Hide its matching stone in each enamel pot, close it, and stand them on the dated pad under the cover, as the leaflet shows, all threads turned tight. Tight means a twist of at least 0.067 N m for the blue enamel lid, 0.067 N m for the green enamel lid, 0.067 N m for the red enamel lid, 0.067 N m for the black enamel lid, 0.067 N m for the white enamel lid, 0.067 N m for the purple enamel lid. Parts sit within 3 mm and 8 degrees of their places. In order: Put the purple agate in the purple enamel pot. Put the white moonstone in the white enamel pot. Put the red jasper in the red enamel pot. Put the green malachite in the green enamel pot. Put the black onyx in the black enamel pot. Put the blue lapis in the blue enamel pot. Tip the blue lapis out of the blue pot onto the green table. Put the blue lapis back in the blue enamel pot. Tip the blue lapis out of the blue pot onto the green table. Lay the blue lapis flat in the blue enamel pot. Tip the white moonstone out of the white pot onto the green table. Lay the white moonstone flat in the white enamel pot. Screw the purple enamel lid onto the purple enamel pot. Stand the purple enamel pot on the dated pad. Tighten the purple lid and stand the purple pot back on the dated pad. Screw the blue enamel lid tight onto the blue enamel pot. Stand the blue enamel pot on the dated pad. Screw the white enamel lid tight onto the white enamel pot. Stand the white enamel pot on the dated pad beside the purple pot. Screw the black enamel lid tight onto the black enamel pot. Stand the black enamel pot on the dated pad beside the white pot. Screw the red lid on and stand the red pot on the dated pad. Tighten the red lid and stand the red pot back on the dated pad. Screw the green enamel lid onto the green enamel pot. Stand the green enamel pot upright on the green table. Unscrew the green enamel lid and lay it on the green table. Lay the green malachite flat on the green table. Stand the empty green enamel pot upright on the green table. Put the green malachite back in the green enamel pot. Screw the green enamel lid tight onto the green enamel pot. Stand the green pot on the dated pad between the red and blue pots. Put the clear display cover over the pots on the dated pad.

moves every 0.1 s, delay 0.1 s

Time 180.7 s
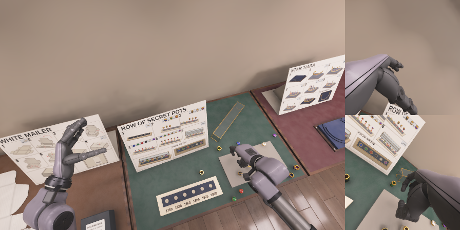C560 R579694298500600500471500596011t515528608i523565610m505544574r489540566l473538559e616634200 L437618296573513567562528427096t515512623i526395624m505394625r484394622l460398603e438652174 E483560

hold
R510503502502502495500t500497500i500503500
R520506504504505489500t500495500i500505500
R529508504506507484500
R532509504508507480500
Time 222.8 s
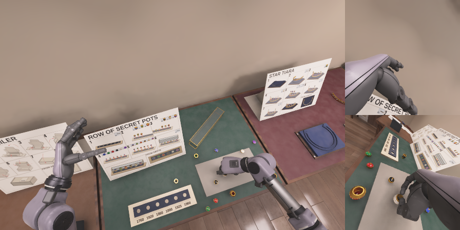C560 R566711288500600500400500510002t515533609i522556610m505545563r488542556l472539551e612637215 L435617299573513567562528427096t515512623i526395624m505394625r484394622l460398603e436651177 E483560

Rt500491500i501509500m500499505r500499504l500499504
Rt500491500m500500506r500499505
Rt500496500m500500506r500499505l500499505
Rt500501500m500500506r500499505l500499505
Rt500504500m500499505r500499504
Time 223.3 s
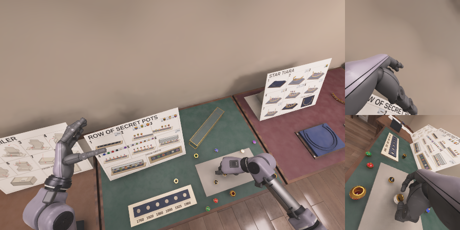C560 R566711288500600500400500510016t515523609i523565610m505544569r489541561l473538555e612637215 L435617299573513567562528427096t515512623i526395624m505394625r484394622l460398603e436651177 E483560

Rr500500503
hold
Rr500500501
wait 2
R499491501
R496483502
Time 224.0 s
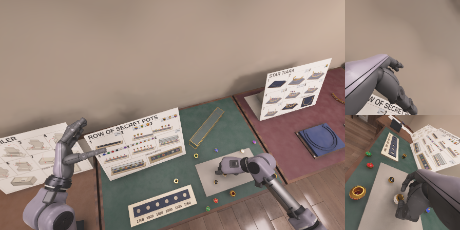C560 R566711288500600500400500510012t515528609i523565610m505543574r489540566l473537559e612637215 L435617299573513567562528427096t515512623i526395624m505394625r484394622l460398603e436651177 E483560

R486476507
R475475512
R472481514
R477490511499500500500
R487496506
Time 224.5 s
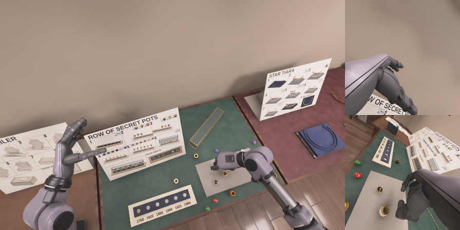C560 R558700292500600501400500510012t515528609i523565610m505543574r489540566l473537559e608640217 L435617300573513567562528427096t515512623i526395624m505394625r484394622l460398603e437651177 E483560

hold
hold
hold
hold
R500494500
